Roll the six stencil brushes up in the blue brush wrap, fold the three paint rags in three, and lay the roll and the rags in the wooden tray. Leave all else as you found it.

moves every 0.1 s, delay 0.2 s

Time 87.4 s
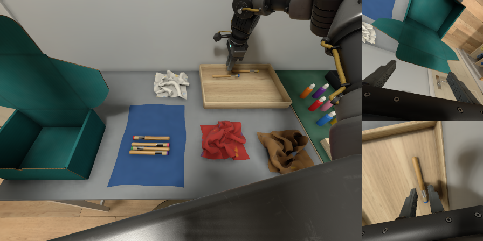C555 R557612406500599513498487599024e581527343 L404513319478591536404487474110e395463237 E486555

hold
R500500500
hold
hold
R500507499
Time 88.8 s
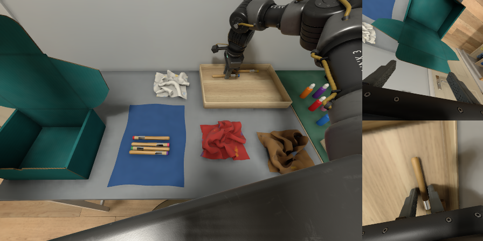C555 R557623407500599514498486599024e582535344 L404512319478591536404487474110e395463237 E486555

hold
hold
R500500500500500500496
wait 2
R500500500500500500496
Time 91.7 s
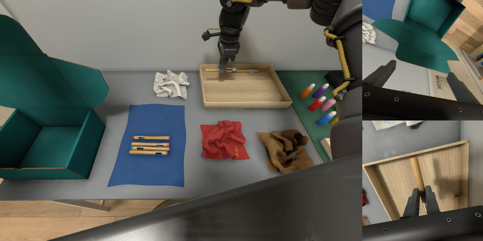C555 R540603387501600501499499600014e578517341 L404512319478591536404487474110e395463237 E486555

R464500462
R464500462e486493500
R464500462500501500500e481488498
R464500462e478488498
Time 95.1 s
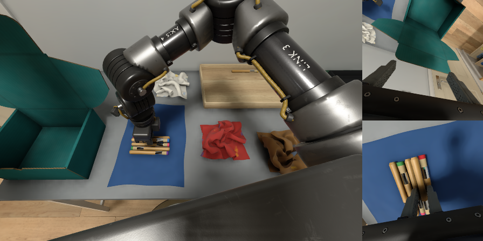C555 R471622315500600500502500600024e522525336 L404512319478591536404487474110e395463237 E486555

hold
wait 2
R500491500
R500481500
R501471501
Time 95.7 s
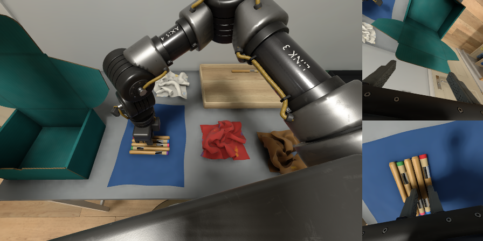C555 R471621315500600500502500600022e522525336 L404512319478591536404487474110e395463237 E486555

R503467503
R514469512
R524477520
R520487517
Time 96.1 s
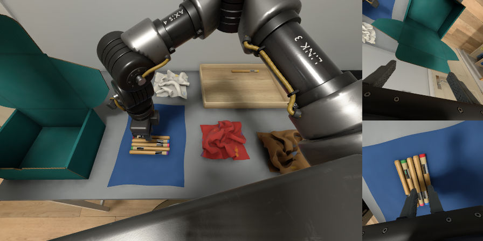C555 R472610316500600500502500600022e527516336 L404512319478591536404487474110e396463237 E486555

R509495508
hold
hold
hold
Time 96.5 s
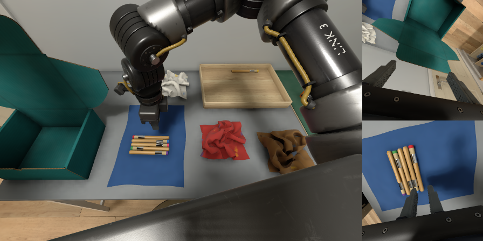C555 R478605321499600500502500600022e533514337 L404512319478591536404487474110e395463237 E486555

hold
hold
R501500501
hold
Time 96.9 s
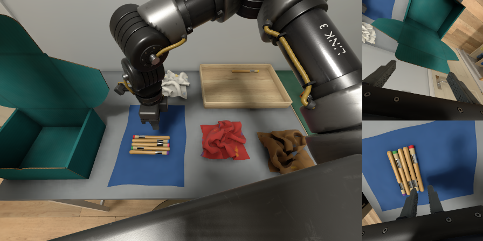C555 R479605321500600500502500600022e534514337 L404512319478591536404487474110e395463237 E486555

R500500500
hold
hold
R515497513500500500540e517494503
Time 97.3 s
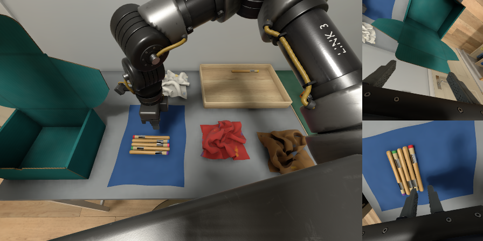C555 R479605322500600500502500600022e534514337 L404512319478591536404487474110e396463237 E486555

R530494526500500500540
R540494533500500500540
R542498532500500500540
R542500532501500500538
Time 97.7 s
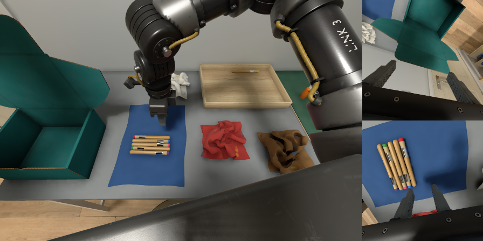C555 R488604330500600500502500600052e545512339 L404513319478591536404487474110e395463237 E486555

R541500531
R540500531e540498500
R541500531501500499500
R541500532
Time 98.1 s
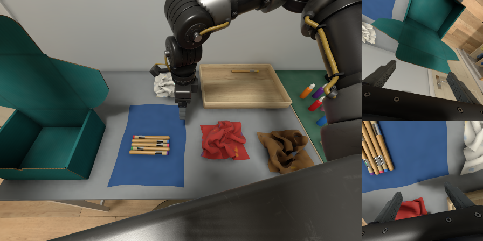C555 R505604342500600501502499600090e563513341 L404513319478591536404487474110e395463237 E486555

R541500532502500500500
R541501532
R541501531
R541500531e529501494
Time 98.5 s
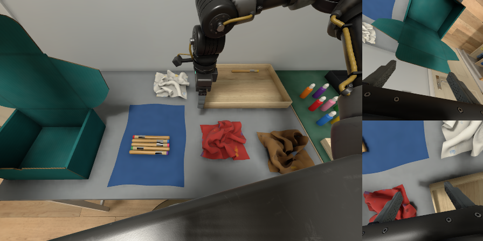C555 R521604355500600502502498600090e577514340 L404512319478591536404487474110e395463237 E486555

R541500532501500499500
R540500532
R541500532502500500500
R541500531
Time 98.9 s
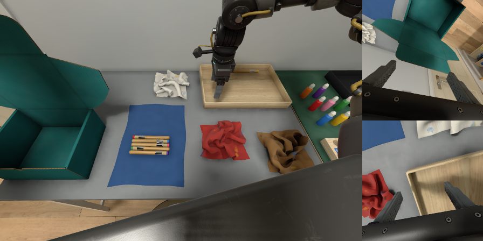C555 R538604368500600503502497600090e588515337 L404512319478591536404487474110e395463237 E486555

R541501531
R540501531501499499500e512503496
R541500531e508501497
R540500531502500500500e507502498
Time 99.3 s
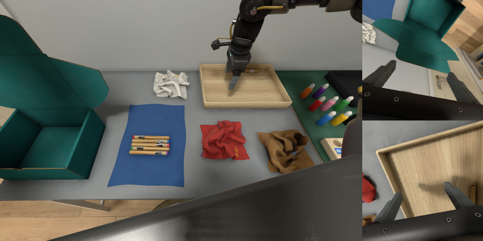C555 R554605380500600504501496600090e596517335 L404512319478591536404487474110e395463237 E486555

R539500531502500500500
R538501529
R535500527
R530502525
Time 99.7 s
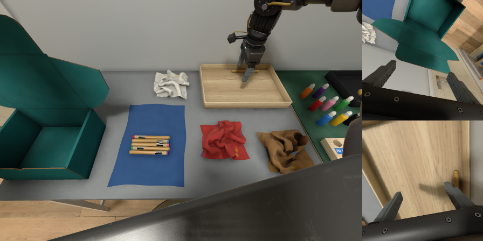C555 R570605392500600506501494600090e597519335 L404512319478591536404487474110e395463237 E486555

R525504522501500500500
R518509518e494515507
R513512515
R508512511501500499500
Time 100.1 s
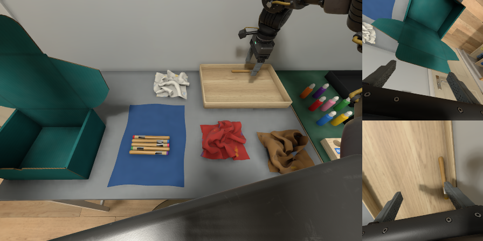C555 R581606401499600506501494600090e595523338 L404512319478591536404487474110e395463237 E486555

R505509509
R502505505
hold
hold
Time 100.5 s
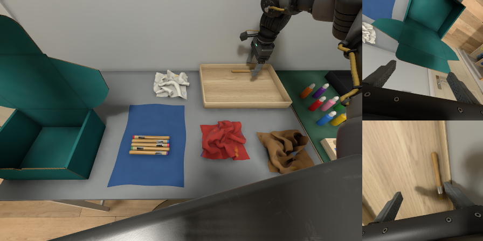C555 R584610405500600507501493600090e592527340 L404512319478591536404487474110e395463237 E486555

R500500499
hold
hold
R500507502
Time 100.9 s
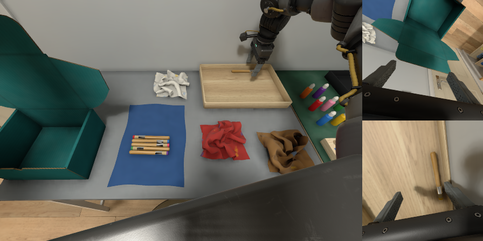C555 R584610405500600507501493600090e592527340 L404512319478591536404487474110e395463237 E486555

R500514503e498515504
R500519503
R500518503
R500516502
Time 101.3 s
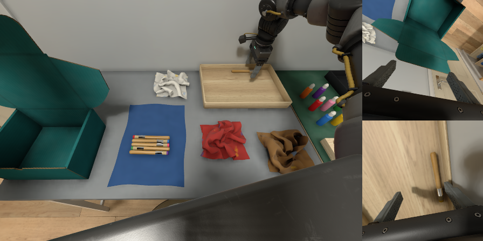C555 R584615406500600507501493600090e592531341 L404512319478591536404487474110e395463237 E486555

R500514501
R500512501
R500510501
R500508500
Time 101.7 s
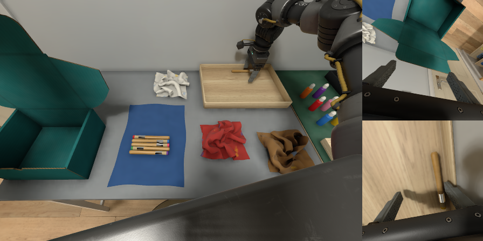C555 R584621406500600507501493600090e591535342 L404512319478591536404487474110e395463237 E486555

R500506500e500509501
hold
hold
hold
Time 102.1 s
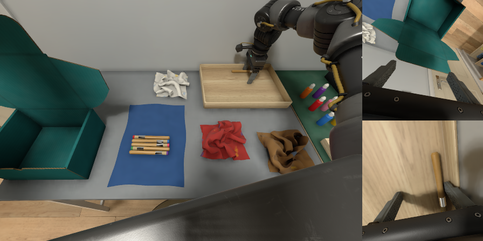C555 R584624406500600507501493600090e591538342 L404512319478591536404487474110e395463237 E486555

hold
hold
hold
R499499500
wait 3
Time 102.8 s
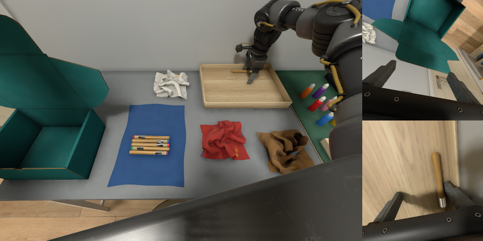C555 R583623406500600507501493600090e591538342 L404512319478591536404487474110e395463237 E486555

R500500499500500500496
hold
R500500500500500500496
R500500500500500500496
hold
R500500500500500500496
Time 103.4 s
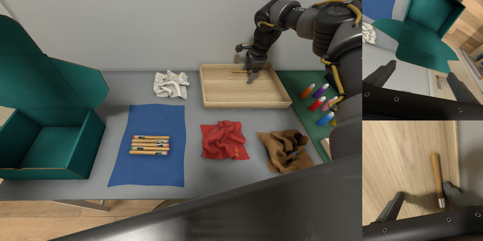C555 R583623406500600507501493600082e591538342 L404512319478591536404487474110e395463237 E486555

hold
R500499500500500500496
hold
R499499500500500500496
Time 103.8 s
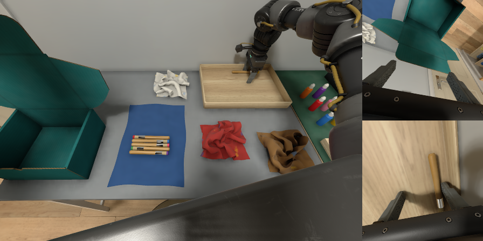C555 R583623406500600507501493600074e591538342 L404512319478591536404487474110e395463237 E486555

hold
R500500500500500500496
hold
R500500500500500500496
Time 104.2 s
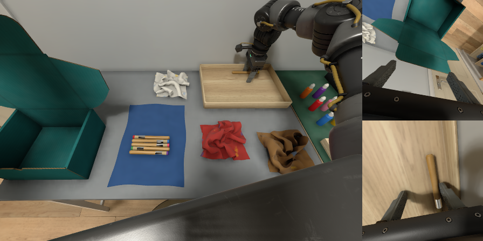C555 R583623406500600507501493600066e591538342 L404512319478591536404487474110e395463237 E486555

R500500500
R500500500500500500496
hold
R500500499500500500496
